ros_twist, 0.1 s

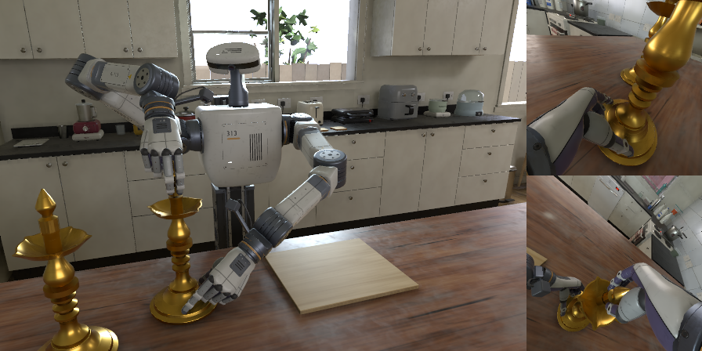R 609 -269 275, -1 0 -100, 100 -2 -1, 19, tips 13 29 124, 23 63 125, 5 63 124, -10 41 57, -22 41 52. L 623 -243 29, -34 -65 -68, -89 46 0, 65, tips 18 7 125, 16 -101 126, 6 -45 64, -10 -43 57, -22 -41 52. Base. Camera 1337 -302 505, -92 28 -29, 29 96 -2

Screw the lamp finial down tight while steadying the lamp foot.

right_twist: {linear: {x: 0.000, y: 0.000, z: 0.000}, angular: {x: 0.01, y: -0.01, z: -1.99}}
right_gripper: {position: 0.004}
right_thumb: {thumb_x: 0.002, thumb_y: 0.010, thumb_z: 0.000}
right_index: {index_x: 0.000, index_y: 0.000, index_z: 0.000}
right_middle: {middle_x: 0.000, middle_y: 0.000, middle_z: 0.000}
right_ring: {ring_x: -0.009, ring_y: 0.020, ring_z: -0.009}
right_little: {little_x: 0.000, little_y: 0.000, little_z: 0.000}
left_twist: {linear: {x: 0.000, y: 0.000, z: 0.000}, angular: {x: 0.00, y: 0.00, z: 0.00}}
left_gripper: {position: 0.050}
left_thumb: {thumb_x: 0.000, thumb_y: 0.000, thumb_z: 0.000}
left_index: {index_x: 0.000, index_y: 0.000, index_z: 0.000}
left_middle: {middle_x: 0.000, middle_y: 0.000, middle_z: 0.000}
left_ring: {ring_x: 0.000, ring_y: 0.000, ring_z: 0.000}
left_little: {little_x: 0.000, little_y: 0.000, little_z: 0.000}
cmd_vel: {linear: {x: 0.000, y: 0.000}, angular: {z: 0.00}}
